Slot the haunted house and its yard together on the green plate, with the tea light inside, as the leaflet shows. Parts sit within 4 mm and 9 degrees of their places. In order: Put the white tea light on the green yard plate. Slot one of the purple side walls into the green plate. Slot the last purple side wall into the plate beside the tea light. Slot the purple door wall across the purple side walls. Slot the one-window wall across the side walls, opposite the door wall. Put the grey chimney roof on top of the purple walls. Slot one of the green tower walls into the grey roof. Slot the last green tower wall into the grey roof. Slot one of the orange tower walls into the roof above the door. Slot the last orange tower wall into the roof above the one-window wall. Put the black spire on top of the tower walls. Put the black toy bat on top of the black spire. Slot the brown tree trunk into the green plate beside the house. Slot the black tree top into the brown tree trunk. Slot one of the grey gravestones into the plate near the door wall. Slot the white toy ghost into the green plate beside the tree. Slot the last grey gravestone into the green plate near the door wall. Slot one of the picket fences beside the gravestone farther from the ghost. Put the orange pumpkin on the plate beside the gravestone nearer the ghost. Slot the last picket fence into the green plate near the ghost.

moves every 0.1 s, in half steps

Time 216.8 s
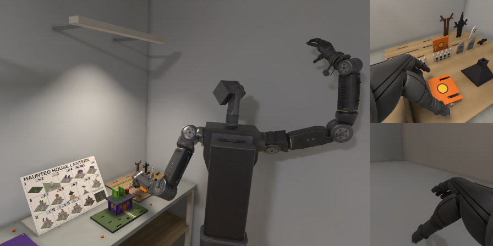C512 R651464546484506598455411498081t513490603i518589604m503590605r489590602l476588586e679554512 L434692609538582543575499434054t513506604i512416605m505463562r492466555l482467550e478644516

L497532501503506499500t500495501i500505501
L499528502t500493501i500508501m500500498r500500498l500500498
L499520502t500499500i500502500m500501500r499500500l500500499
Li500498499l500500501
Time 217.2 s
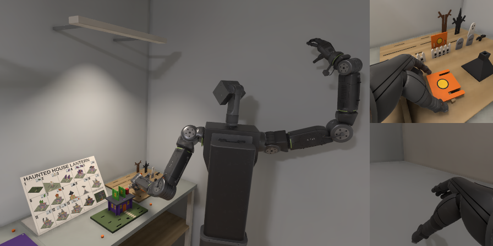C512 R650464546484506598455411498081t513490603i518589604m503590605r489590602l476588586e679554512 L434696609540581543573500432045t513500605i512422606m505463561r492466554l482467549e478644517

L499506502t500503499m500500502l500500501
Lr500500501
Li500499500
hold
Lt500494500i501507500
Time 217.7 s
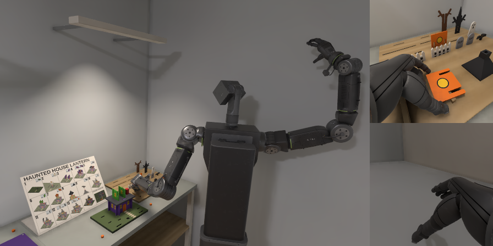C512 R650464546484506598455411498081t513490603i518589604m503590605r489590602l476588586e679554512 L434697609540581543573500432050t513503604i512418605m505463563r491466555l482467550e478645517

Li501507500
Li500506500
hold
Lt500495501i500506501m500500499
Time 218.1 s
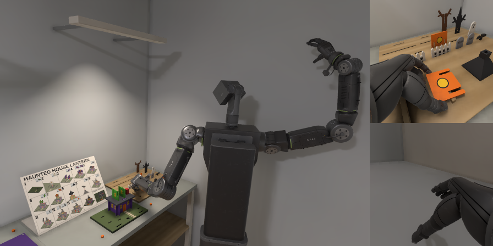C512 R650464546484506598455411498081t513490603i518589604m503590605r489590602l476588586e679554512 L434697609540581543573500432042t513498604i513424605m505463563r491466555l482467550e478645517

Lt500494501i500508501m500500497r500500497l500500498
Lt500493501i501508501l501500498
Lt500493500m500500497
Lm500500497r500500498l501500498
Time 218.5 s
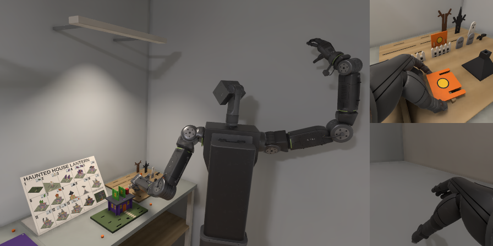C512 R650464546484506598455411498081t513490603i518589604m503590605r489590602l476588586e679554512 L434697609540581543573500432041t513498605i513425606m505463560r491466553l482467548e478645517

Li500507500r500500498
L500500500
L500496500m500500498r500499498l500500498
L500492500
